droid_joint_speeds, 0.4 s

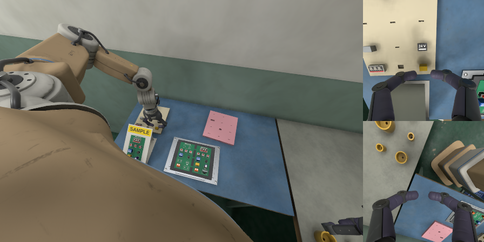R joints 109 45 -117 124 -71 3 29, 318 -292 201, 0 0 -100, -74 67 0, 18, tips 0 -18 130, 0 17 131. L joints 80 62 -121 108 -52 -16 -112, 279 406 41, 0 0 -100, 46 -89 0, 25, tips 0 21 130, 0 -20 130. Torso joints 596. Base. Head 40 55. Camera 71 47 655, 44 37 -82, 64 -77 0

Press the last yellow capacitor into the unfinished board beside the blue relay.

[0.00, 0.00, 0.00, 0.00, 0.00, 0.00, 0.00, 0.86, 0.000, 0.000, 0.000, 0.000, 0.000, 0.000, -0.15, -0.08, -0.01, -0.15, 0.15, -0.01, -0.07, 0.80, 0.000, 0.000, 0.000, 0.000, 0.000, 0.000, 0.000, 0.000, 0.000, 0.000, 0.00, 0.00]
